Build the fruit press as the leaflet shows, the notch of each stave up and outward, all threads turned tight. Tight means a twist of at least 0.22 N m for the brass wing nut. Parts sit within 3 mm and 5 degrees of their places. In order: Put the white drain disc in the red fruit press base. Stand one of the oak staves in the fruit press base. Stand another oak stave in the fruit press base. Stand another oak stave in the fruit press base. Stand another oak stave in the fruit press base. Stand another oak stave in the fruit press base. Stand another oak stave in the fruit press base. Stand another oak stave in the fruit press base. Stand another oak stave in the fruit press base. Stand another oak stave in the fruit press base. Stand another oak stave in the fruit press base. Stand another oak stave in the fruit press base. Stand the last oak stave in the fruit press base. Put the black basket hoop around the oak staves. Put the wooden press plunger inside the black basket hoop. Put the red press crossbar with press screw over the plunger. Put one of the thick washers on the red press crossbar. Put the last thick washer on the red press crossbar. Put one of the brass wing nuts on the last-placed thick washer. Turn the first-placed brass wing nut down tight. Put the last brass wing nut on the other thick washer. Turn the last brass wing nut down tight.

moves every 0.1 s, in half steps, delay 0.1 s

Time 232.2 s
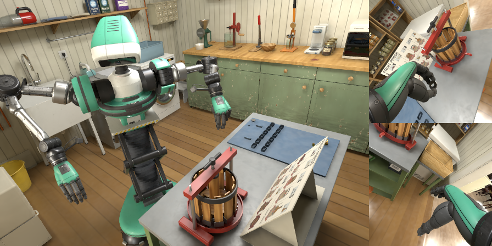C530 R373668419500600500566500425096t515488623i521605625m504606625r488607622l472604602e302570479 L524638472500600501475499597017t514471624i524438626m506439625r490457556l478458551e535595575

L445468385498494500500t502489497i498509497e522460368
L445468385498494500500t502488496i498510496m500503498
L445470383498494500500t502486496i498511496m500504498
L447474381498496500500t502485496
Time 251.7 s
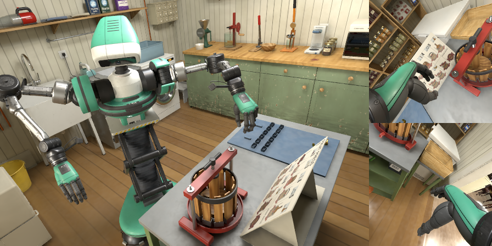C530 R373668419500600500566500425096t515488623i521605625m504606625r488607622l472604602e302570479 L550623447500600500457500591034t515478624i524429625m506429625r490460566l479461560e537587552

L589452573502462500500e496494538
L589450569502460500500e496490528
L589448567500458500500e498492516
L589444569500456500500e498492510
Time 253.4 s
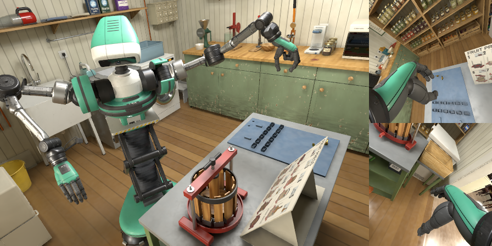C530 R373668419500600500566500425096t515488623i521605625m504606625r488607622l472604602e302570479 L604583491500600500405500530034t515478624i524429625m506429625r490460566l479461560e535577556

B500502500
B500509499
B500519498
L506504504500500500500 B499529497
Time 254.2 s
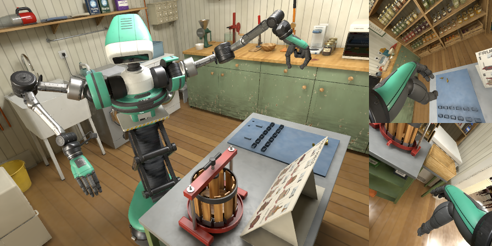C530 R390668430500600500564500423096t515488623i521605625m504606625r488607622l472604602e321570491 L623583497500600500405500532034t515478624i524429625m506429625r490460566l479461560e555577564

B499554494
B499554494
B499551495
B499547495
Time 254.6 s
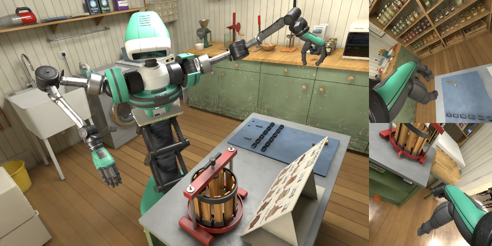C530 R409668441500600500563500422096t515488623i521605625m504606625r488607622l472604602e341570503 L643583504500600500406500534034t515478624i524429625m506429625r490460566l479461560e576577572

B499541496
B499533496
B500524497
B500515498
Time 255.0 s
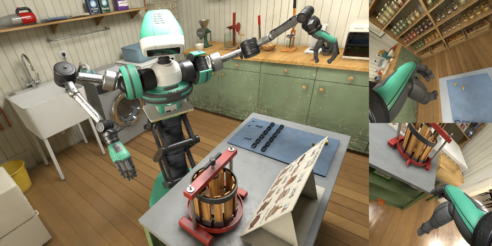C530 R422668448500600500562500422096t515488623i521605625m504606625r488607622l472604602e353570510 L656583508500600500406500535034t515478624i524429625m506429625r490460566l479461560e589577577

hold
hold
hold
hold
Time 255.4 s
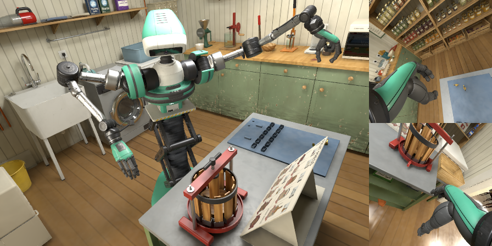C530 R422668448500600500562500422096t515488623i521605625m504606625r488607622l472604602e355570511 L656582508500600500406500535034t515478624i524429625m506429625r490460566l479461560e591577577

hold
hold
hold
hold
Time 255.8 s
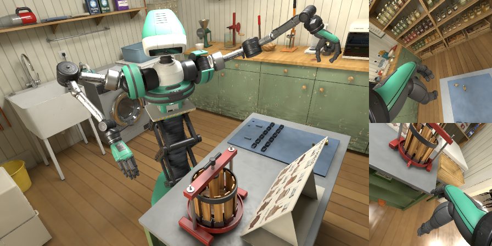C530 R423668448500600500562500422096t515488623i521605625m504606625r488607622l472604602e355570511 L657583508500600500406500535034t515478624i524429625m506429625r490460566l479461560e591577577

hold
hold
R500502500 L500502500
R500512500e504506496 L502514498e506526490
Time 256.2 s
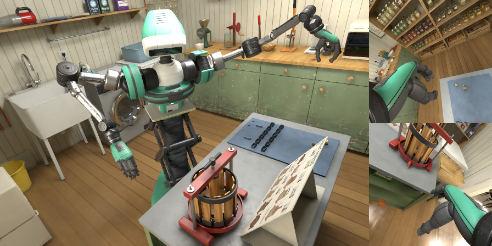C530 R422668448500600500562500422096t515488623i521605625m504606625r488607622l472604602e355570511 L656583508500600500406500535034t515478624i524429625m506429625r490460566l479461560e591577577

R500528500e510514492 L502530496e510554482
R502544500502500500500e512526490 L502548496502500502500e512572480
R502554500e510536490 L502556496e512578482
R500554500e508540490 L500556498502500500500e512578486
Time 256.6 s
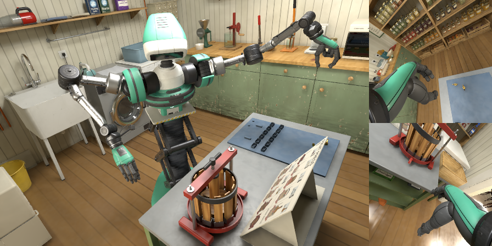C530 R422677448500600501562501422096t515488623i521605625m504606625r488607622l472604602e356576509 L657592507499600501406499535034t515478624i524429625m506429625r490460566l479461560e593591573

R500542500e508532494 L500544500e510564486
R500534500e510526496 L498534502e508554486
R500538502e510528496 L498536502e508556486
R500538502e510528498 L500536500e508558484
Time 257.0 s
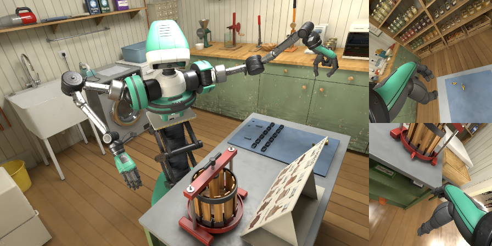C530 R422685448500600501562501421096t515488623i521605625m504606625r488607622l472604602e358581508 L657600508500600501406500535034t515478624i524429625m506429625r490460566l479461560e595601571

R500536500e510526500 L500536500e508558482
R500532500e512524502 L498532500e508558480
R500526500e518516504 L498526502e508556474
R500514500498500500500e520502508 L498510504e506544470
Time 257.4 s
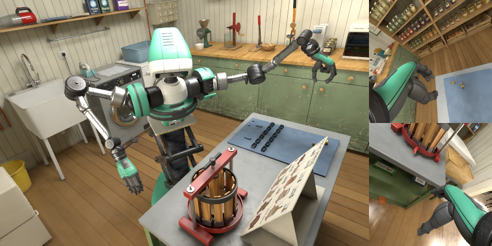C530 R422694448500600501562501421096t515488623i521605625m504606625r488607622l472604602e361588508 L657609508500600501406500535034t515478624i524429625m506429625r490460566l479461560e597617566

R500502500e512496506 L498500504498500500500e502524480
Re502496502
L498496504
hold
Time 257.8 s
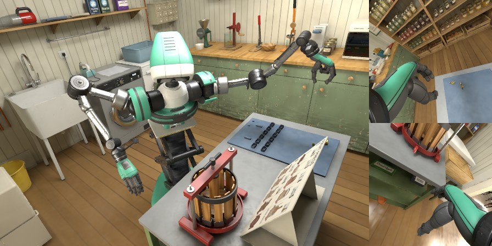C530 R423694448500600500562500421096t515488623i521605625m504606625r488607622l472604602e363587509 L657608508500600500406500535034t515478624i524429625m506429625r490460566l479461560e597620564

hold
L512538494t500499500i500501500
L522572492t500493499i500504499m500503499r500500499l500500499
L532602490t500499500i500501500m500501500r500501500l500501500
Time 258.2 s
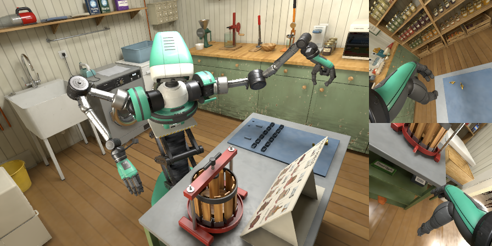C530 R422694448500600500562500421096t515488623i521605625m504606625r488607622l472604602e363587509 L658613508500600500406500535033t515477624i524429625m506429625r490460566l479461560e597621565

L536618488t500494499i500503499m500503499r500500499l500500499
L538628486500500500500t500502501i500500501m500500501r500500501l500500501
L538628484
L540628482
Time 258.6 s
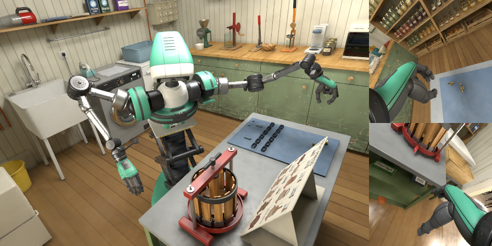C530 R423694448500600500562500421096t515488623i521605625m504606625r488607622l472604602e363587509 L665639505500600500406500535028t515474624i524431625m506431625r490460566l479461559e597629573

L542628481t500501500
L544628479
L544626479r500500499e498528474
L536618482500500498500
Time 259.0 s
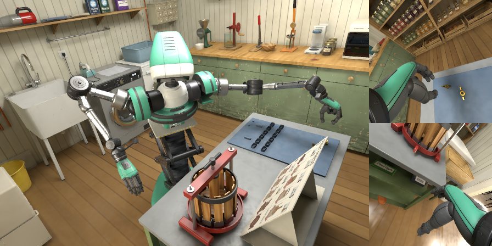C530 R422694448500600500562500421096t515488623i521605625m504606625r488607622l472604602e363587509 L675670500499600500406499535030t515476625i524431626m506431626r490460567l479461560e597637570

L526604486
L514574492
L506542498
L500516500
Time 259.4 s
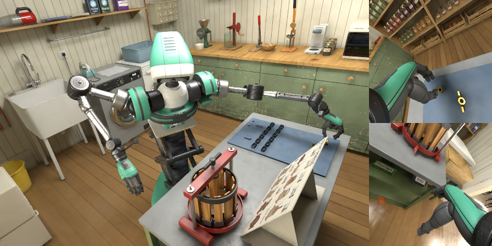C530 R423694448500600500562500421096t515488623i521605625m504606625r488607622l472604602e363587509 L679685498499600500406499535030t515476625i524431626m506431626r490460566l479461560e596641567

hold
L500498500
hold
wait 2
L490512502500482500500
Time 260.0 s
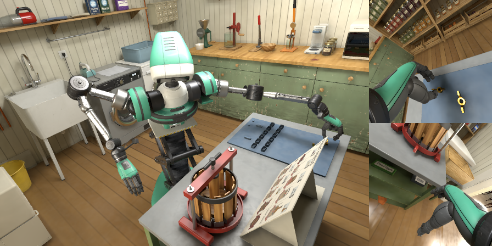C530 R422694448500600500562500421096t515488623i521605625m504606625r488607622l472604602e363587509 L679687498500600500406500535030t515476625i524431626m506431626r490460566l479461560e596642567

L482526504500466500500
L488538502500474500500
L496540500500490500500t500497500i500505500m500503500
L500528500t500494500i500507500m500506500
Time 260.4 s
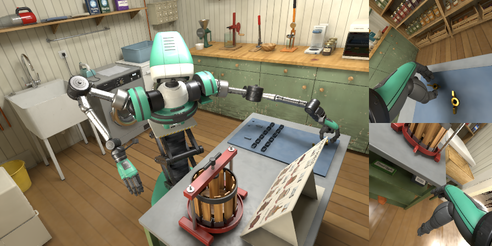C530 R422694448500600500562500421096t515488623i521605625m504606625r488607622l472604602e363587509 L677694499500600500402500519029t515475624i524432626m506431626r490460566l479461560e595644567

Li500507500
L498500500t500495500i500507500m500506500
Lt500496500i500507500m500506500
Lt500495500i500508499m500506500
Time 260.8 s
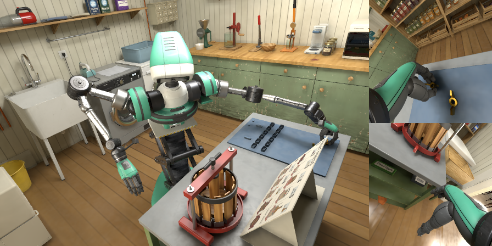C530 R422694448500600500562500421096t515488623i521605625m504606625r488607622l472604602e363587509 L677695499500600500402500519014t515469625i524442626m506439626r490460566l479461560e595645567

Lt500495500i500508499m500506499
Lt500496499i499503499m500502499l500500499
Lt501489496i499504498m500504497r500500498l500500498
Lt501483494i498506497m500506496r500500497l501500497
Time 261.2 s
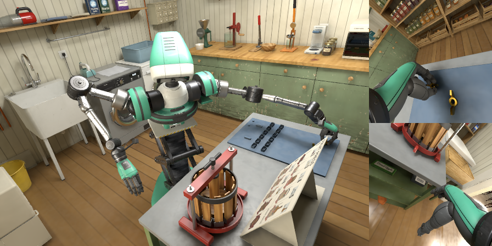C530 R422694448500600500562500421096t515488623i521605625m504606625r488607622l472604602e363587509 L677695499500600500402500519010t515469625i524445626m506441626r490460566l478461559e595645567

L500496500i498507497m500507496r500500497
L498478500t501484495i498509497m499509497r500500497l501499497
L494460496r500500497
L472456486r500500497l500500498
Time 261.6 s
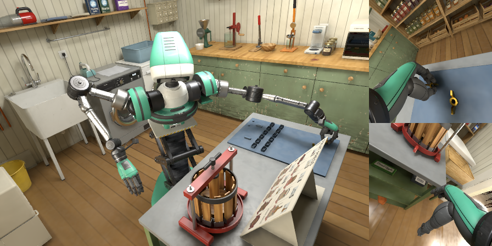C530 R423694448500600500562500421096t515488623i521605625m504606625r488607622l472604602e363587509 L676691498500600500402500519008t515467624i524446626m506441626r490460561l479460555e595644567

L448460473i498508497r500500497l500500498
L423460459
L405454449r500499497l500499498
L395450445e502492496
